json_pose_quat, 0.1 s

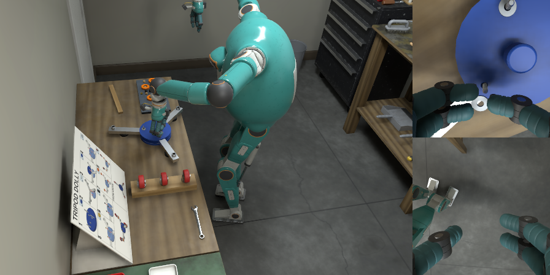R 307 -310 210, 0 0 -100, 47 -88 0, 40, tips 0 -29 145, 12 28 146, -12 28 146. L 356 414 60, 0 1 -100, -20 -98 -1, 10, tips 0 14 129, 12 -10 129, -12 -14 131. Base. Camera 46 1694 1187, 6 -75 -66, -99 -13 5
{"right": {"position": [0.307, -0.310, 0.210], "rotation": [0.002, -0.970, -0.242, -0.001], "gripper": 0.040, "thumb": [0.000, -0.029, 0.145], "index": [0.012, 0.028, 0.146], "middle": [-0.012, 0.028, 0.146]}, "left": {"position": [0.356, 0.414, 0.060], "rotation": [0.007, -0.995, 0.101, 0.000], "gripper": 0.010, "thumb": [0.000, 0.014, 0.129], "index": [0.012, -0.010, 0.129], "middle": [-0.012, -0.014, 0.131]}, "base": [0.000, 0.000, 0.000]}

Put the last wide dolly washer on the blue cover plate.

{"right": {"gripper": 0.039, "index": [0.012, 0.027, 0.146]}, "left": {"position": [0.359, 0.411, 0.056], "rotation": [0.007, -0.994, 0.105, 0.000], "gripper": 0.000, "thumb": [0.000, 0.011, 0.128], "middle": [-0.012, -0.009, 0.128]}}
